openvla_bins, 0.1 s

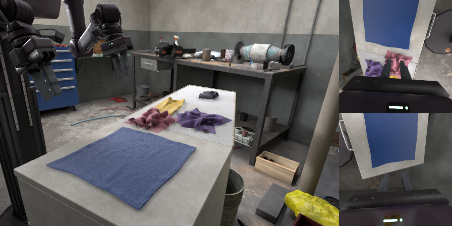R -295 -49 525, 38 92 12, 81 -26 -52, 33. L -168 -147 776, 23 95 21, -87 10 49, 24. Base. Camera 1160, 4 -94 -34

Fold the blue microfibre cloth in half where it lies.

128 128 128 128 128 128 75 128 128 128 128 128 128 55 128 125 128
